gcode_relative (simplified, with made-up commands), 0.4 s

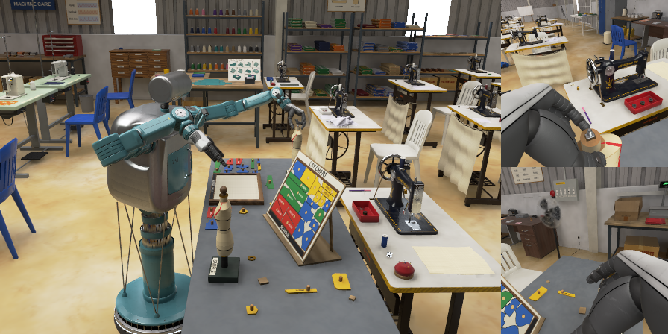R 487 -315 358, 65 30 -70, 44 -90 3, 69, tips 15 -11 123, 15 103 124, 6 44 74. L 569 526 284, 19 -54 -82, -94 -33 0, 19, tips 15 -23 124, 16 -71 125, 7 -43 74. Base. Camera 1057 -1702 854, -30 89 -33, 95 32 1

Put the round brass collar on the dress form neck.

T1 G91 G1 X0.9 Y-0.5 Z-2.0 A0.0 B0.0 C0.0 S69.1
T1 M100 (thumb) 0.0 3.0 1.0
T1 M100 (index) 0.0 -5.0 1.0
T2 G91 G1 X-0.4 Y1.4 Z1.9 A0.0 B0.0 C0.0 S19.3
